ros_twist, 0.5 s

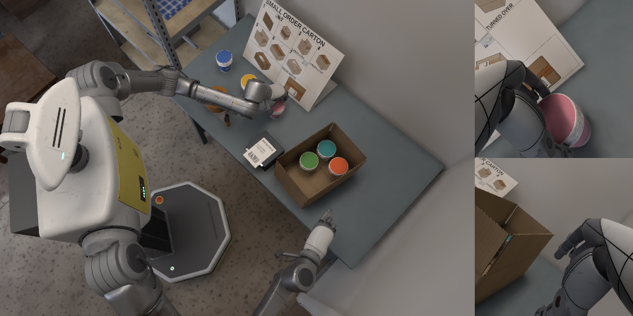R 626 -233 200, 40 34 -85, 65 55 52, 52, tips 11 4 134, 16 98 136, 7 47 80, -11 43 71. L 628 295 75, -6 -2 -100, -92 -38 7, 45, tips 12 -8 134, 17 -92 135, 7 -47 79, -11 -43 70. Base. Camera 389 -329 1374, 1 32 -95, 96 -25 -7

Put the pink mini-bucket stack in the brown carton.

right_twist: {linear: {x: 0.000, y: 0.000, z: 0.000}, angular: {x: 0.00, y: 0.00, z: 0.00}}
right_gripper: {position: 0.052}
right_thumb: {thumb_x: 0.000, thumb_y: 0.000, thumb_z: 0.000}
right_index: {index_x: 0.000, index_y: 0.000, index_z: 0.000}
right_middle: {middle_x: 0.000, middle_y: 0.000, middle_z: 0.000}
right_ring: {ring_x: 0.000, ring_y: 0.000, ring_z: 0.000}
left_twist: {linear: {x: 0.003, y: -0.007, z: 0.087}, angular: {x: 0.00, y: 0.00, z: 0.00}}
left_gripper: {position: 0.029}
left_thumb: {thumb_x: 0.000, thumb_y: -0.011, thumb_z: -0.002}
left_index: {index_x: -0.001, index_y: 0.006, index_z: 0.000}
left_middle: {middle_x: 0.000, middle_y: 0.000, middle_z: -0.007}
left_ring: {ring_x: 0.000, ring_y: 0.000, ring_z: -0.009}
cmd_vel: {linear: {x: 0.000, y: 0.000}, angular: {z: 0.000}}
